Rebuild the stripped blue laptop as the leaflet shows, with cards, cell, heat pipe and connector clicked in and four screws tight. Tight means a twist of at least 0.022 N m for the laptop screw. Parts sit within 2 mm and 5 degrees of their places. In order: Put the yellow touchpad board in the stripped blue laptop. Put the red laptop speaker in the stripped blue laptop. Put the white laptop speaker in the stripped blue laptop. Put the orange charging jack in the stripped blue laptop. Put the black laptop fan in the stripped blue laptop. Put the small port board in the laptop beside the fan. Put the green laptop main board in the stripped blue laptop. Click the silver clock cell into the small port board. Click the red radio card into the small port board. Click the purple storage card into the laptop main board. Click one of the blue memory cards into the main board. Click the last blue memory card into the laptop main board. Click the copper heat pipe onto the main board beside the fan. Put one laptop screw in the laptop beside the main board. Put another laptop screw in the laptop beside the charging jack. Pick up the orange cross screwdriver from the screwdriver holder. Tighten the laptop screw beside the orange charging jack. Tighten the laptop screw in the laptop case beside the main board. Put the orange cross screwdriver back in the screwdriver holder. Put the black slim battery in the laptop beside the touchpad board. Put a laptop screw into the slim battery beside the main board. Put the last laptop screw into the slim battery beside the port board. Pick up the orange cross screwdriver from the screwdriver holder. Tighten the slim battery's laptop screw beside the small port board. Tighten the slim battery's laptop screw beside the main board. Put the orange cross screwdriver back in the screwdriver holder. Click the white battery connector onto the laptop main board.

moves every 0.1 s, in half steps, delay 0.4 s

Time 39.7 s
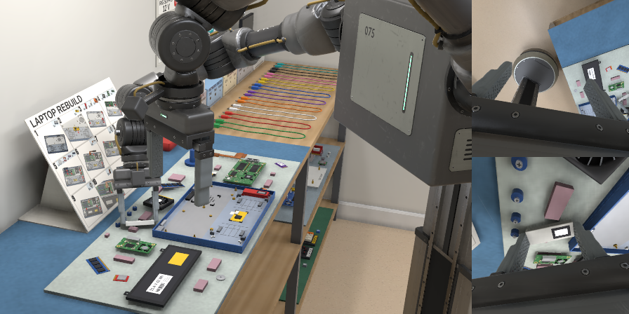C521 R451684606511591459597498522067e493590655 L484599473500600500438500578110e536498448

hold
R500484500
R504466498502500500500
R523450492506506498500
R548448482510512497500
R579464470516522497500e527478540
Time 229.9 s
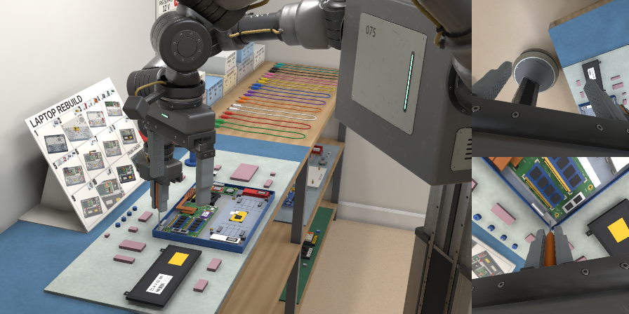C521 R464670597500600501566500425013e484576648 L485599472500600500438500578110e536497448

R502502502
hold
R502498502
R500484500
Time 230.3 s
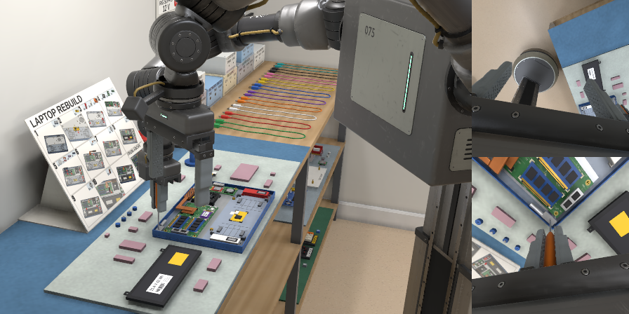C521 R463670597500600501566500425013e484577648 L484599473500600500438500578110e536497448

R498468502e496470504
R501460514500498500500e499454514
R504460530500494500500
R511472565500486498500
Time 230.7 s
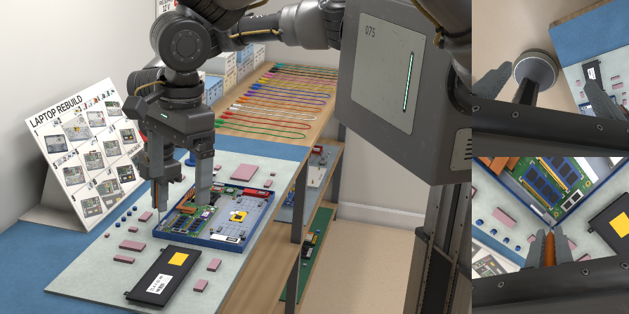C521 R464670597500600501565500424013e484577648 L484599472500600500438500578110e536497448

R512486597500480500500
R514494622500474500500
R515496632500472500500
R515494638500472500500
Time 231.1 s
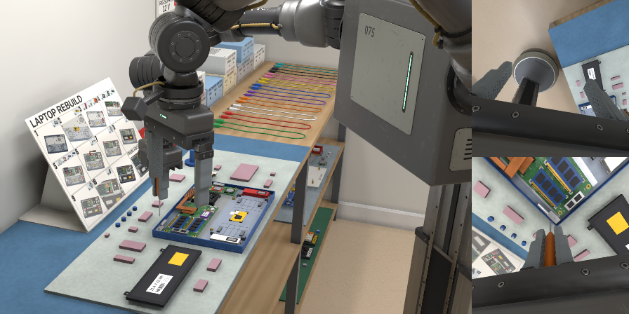C521 R464662601500600501567500426013e485570651 L484599472500600500438500578110e536497448

R517494638500472500500
R517492636502472500500
R517494636502470500500
R515494638502470500500
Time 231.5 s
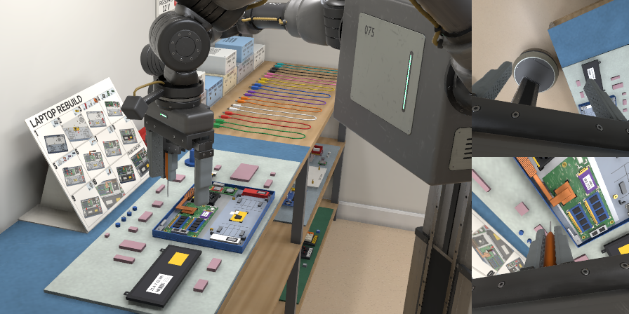C521 R467661626500600501580500439013e497567667 L484599473500600500438500578110e536497448

R515494636500470500500
R515492636500472500500
R517494636500472500500
R517494638502470500500
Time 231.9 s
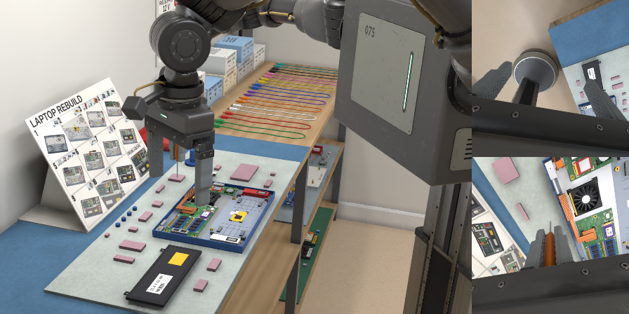C521 R470660653501600501590500456013e513563680 L484599472500600500438500578110e536497448

R517494636502470500500
R514498626502472500500
R513502613502476500500
R509510585502482500500
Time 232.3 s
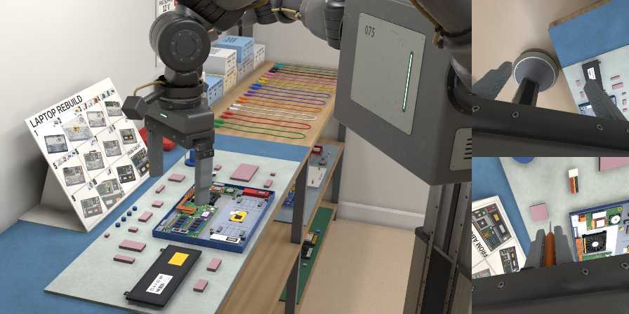C521 R473659680501600500597499475013e525561687 L484599473500600500438500578110e536497448

R508512555502488500500
R502510524
hold
hold
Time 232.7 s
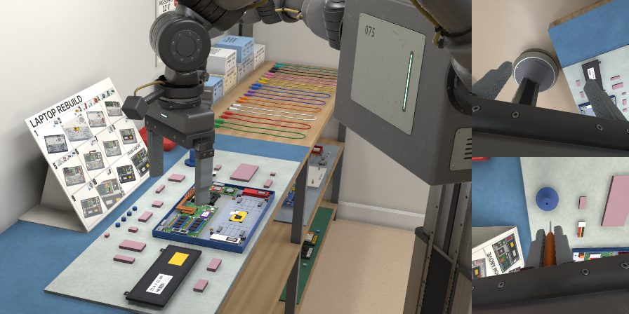C521 R476659705500600501600500493013e528560688 L484599473500600500438500578110e536497448

hold
hold
R500502500498498500500
R500506500
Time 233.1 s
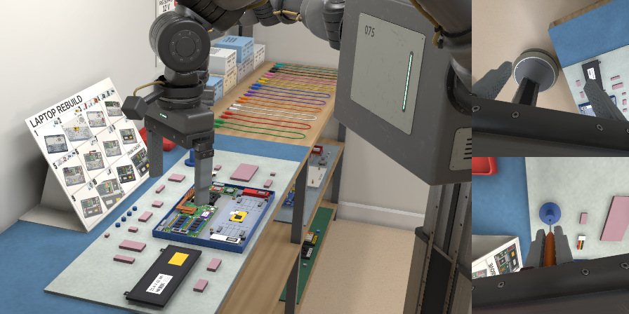C521 R477660710500600502600500496013e526561687 L484599473500600500438500578110e536497448

R500512498
R498514498
R498514500498498500500
R500510500
R500508500
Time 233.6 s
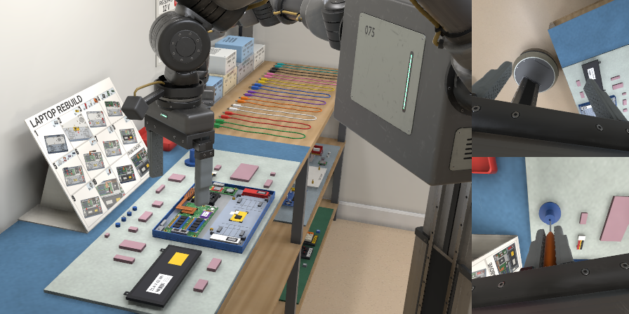C521 R477661710500600501600500497013e526562687 L484599473500600500438500578110e536497448

R500504498500492500500
R500502500500452500500
R500502500500408502500
R500502500500380502500
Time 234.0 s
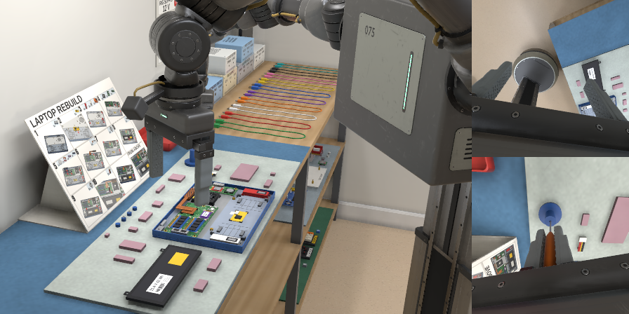C521 R477664710501600500600499498013e524563686 L484599473500600500438500578110e536497448

R500502498500374502500
R498500498500374502500
R498500498500384500500
R500500500500422500500
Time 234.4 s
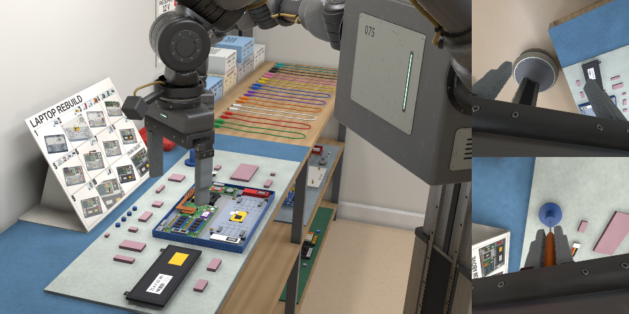C521 R476664710500600500596500529013e524563686 L484599473500600500438500578110e536497448

hold
hold
R500500500500500500500
hold
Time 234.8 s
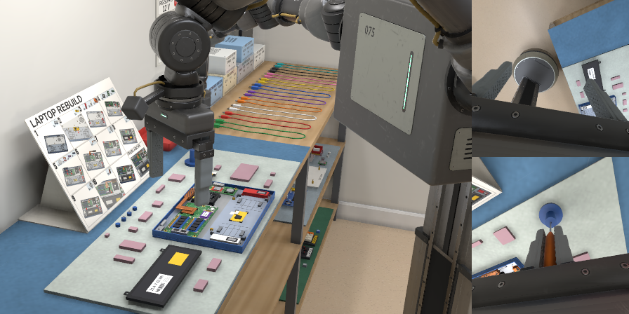C521 R476665710500600500541501591013e524563686 L484599473500600500438500578110e536497448

hold
R502504498
R502512498
R502524500
R500532500
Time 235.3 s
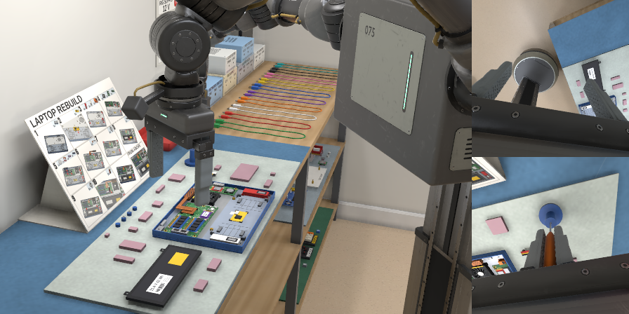C521 R476665710500600499528501596013e524563686 L484599473500600500438500578110e536497448

R500530500
R500522498
hold
hold
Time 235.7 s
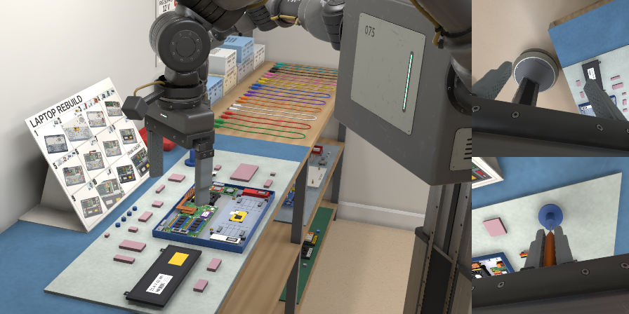C521 R476668710500600499528501596013e523564686 L484599473500600500438500578110e536497448

R500498500
hold
hold
R500500500500498500516
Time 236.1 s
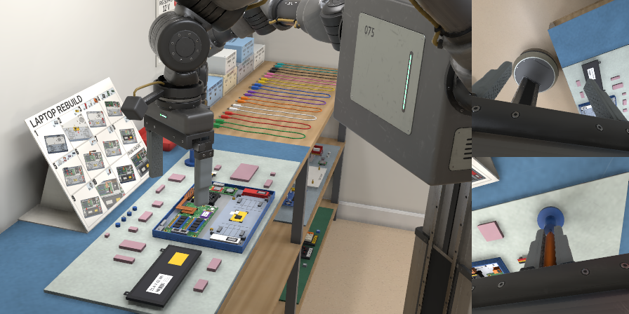C521 R476672709500600500528500596013e521566684 L484599473500600500438500578110e536497448

hold
hold
hold
hold
hold
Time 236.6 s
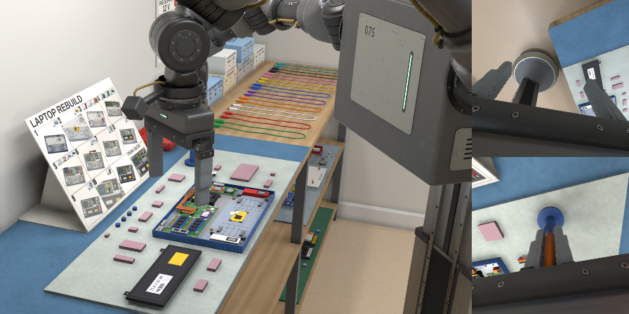C521 R476672710500600499528501596016e521566684 L484599473500600500438500578110e536497448

R500494498
R500488498
R500476500
R502460500
R500432500
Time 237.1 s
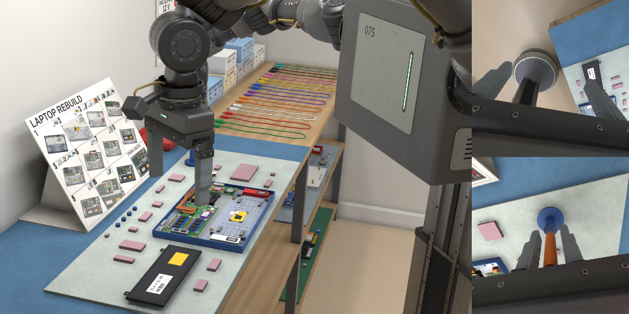C521 R476672710500600499528501596029e521566684 L484599473500600500438500578110e536497448

R500408500
R500398500
R502408498
R499438484
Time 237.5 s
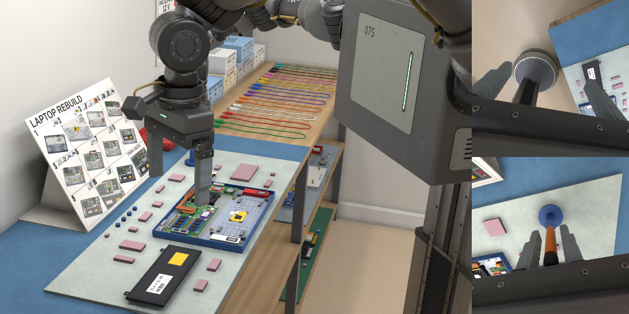C521 R476666710500600500528500596029e523564686 L484599473500600500438500578110e536497448

R497468464
R496490431
R492498401500500500540
R492500379500500500540
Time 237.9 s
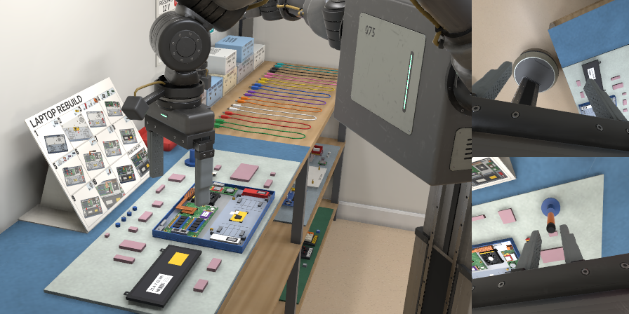C521 R476647709499600500528500596029e530559689 L484599473500600500438500578110e536497448

R491500367500500500540
R491500363500500500540
R489500361498500500539
R491500361
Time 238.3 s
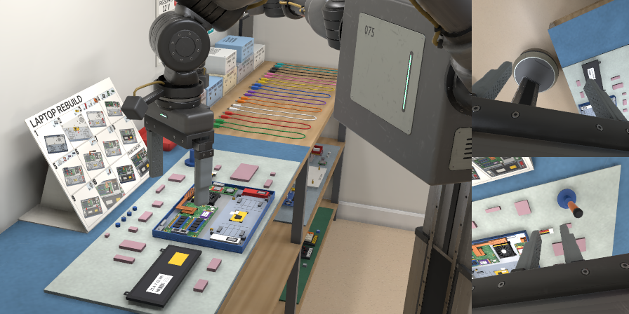C521 R475645694499600500528500596030e532557690 L484599473500600500438500578110e536497448

R491500363
R491502365
R491502363e419512457
R491502363e414508447
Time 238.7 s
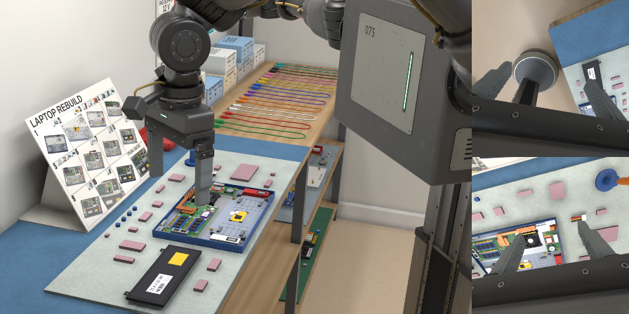C521 R473645667499600500528500596087e528558688 L484599473500600500438500578110e536497448

R489500361e405498434
R493504363500494498500e406488426
R493508365500484500500e401474412
R499520369500464500500e406470404
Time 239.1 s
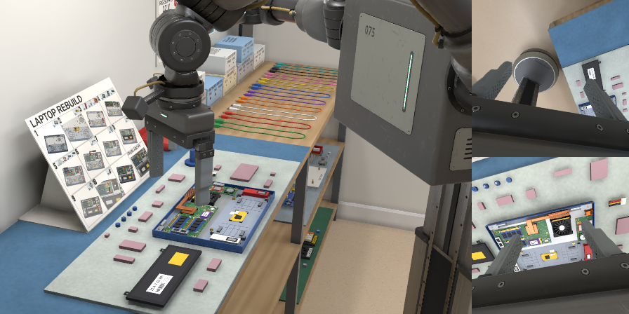C521 R471646640499600500528500596090e515561682 L484599473500600500438500578110e536497448

R503534372500444500500e414488395 Le502500500
R506544376500426500500e425514391
R508552376498414500500e433528386
R510558376498410500500
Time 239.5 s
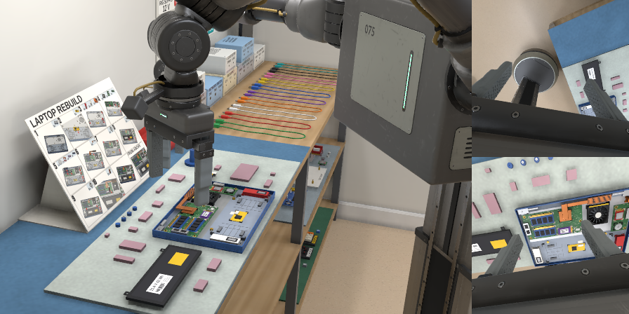C521 R469647613499600500521500598090e496559667 L484599473500600500438500578110e536497448

R510558378498408500500
R508556374500408500500
R508554378500410500500
R509552386500416500500
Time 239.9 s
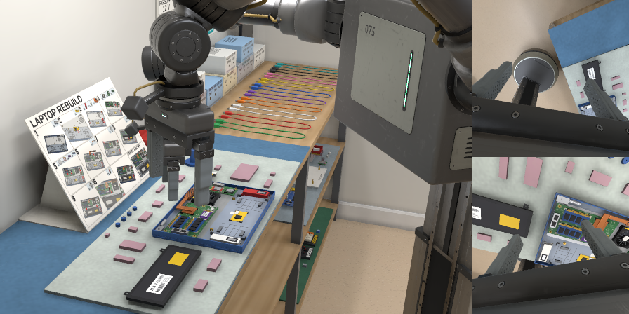C521 R470656588499600500469500595090e480560644 L484599473500600500438500578110e536497448

R508548402498426500500
R506544432498448502500
R503542460498468502500
R501534484
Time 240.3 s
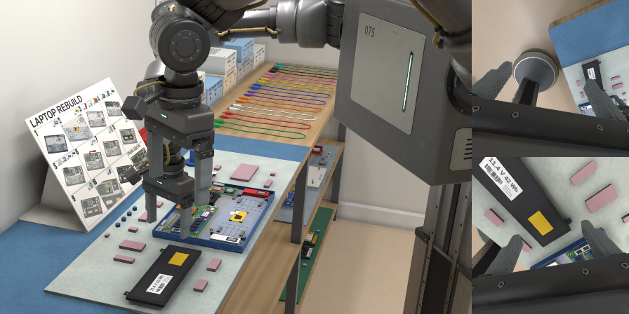C521 R472668563500600500419500558090e471568619 L484599472500600500438500578110e536497448

R500526494
R500512500500500500500
R500504500
hold
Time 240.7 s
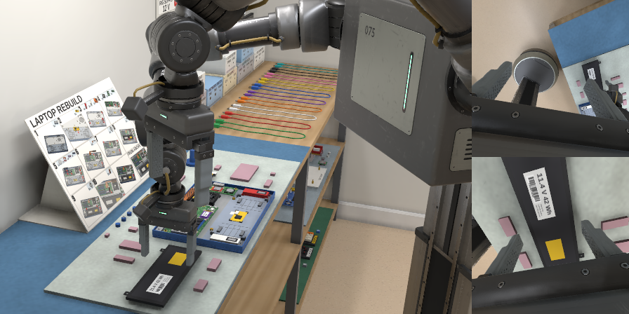C521 R473677551500600500404500528090e470574603 L484599472500600500438500578110e536497448

hold
hold
R500504500
R500510500
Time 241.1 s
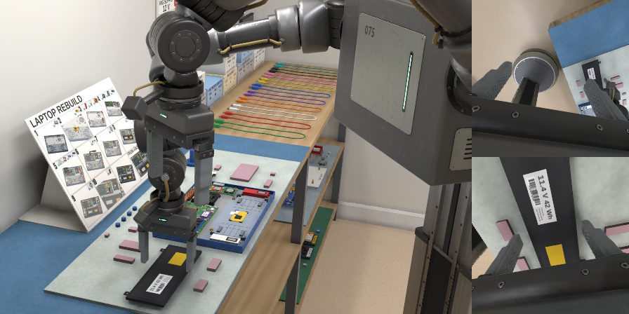C521 R473679550500600500404500528090e471577602 L484599473500600500438500578110e536497448

R500516500
R498520500500502500500
R498520500
R498514500
hold
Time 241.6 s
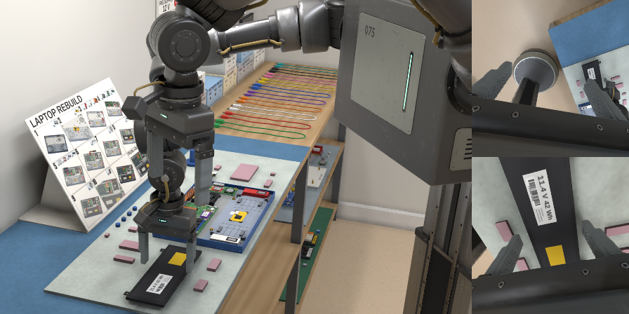C521 R473680550500600500404500528090e471577602 L484599473500600500438500578110e536497448

R500502502
hold
R502500500500500500460
R500500500500500500460
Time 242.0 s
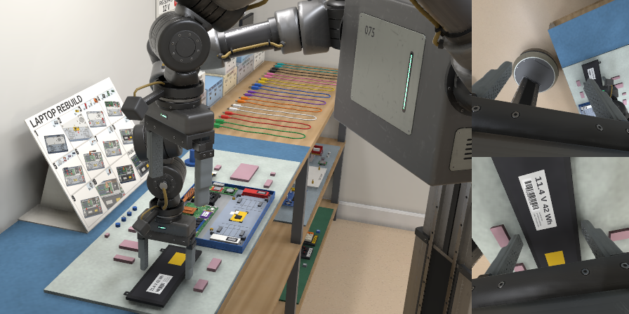C521 R473684550500600500404500529090e471580601 L484599472500600500438500578110e536497448

R500500500500500500460
R500500500500500500490
R500500500500500500490
R500500500500500500490
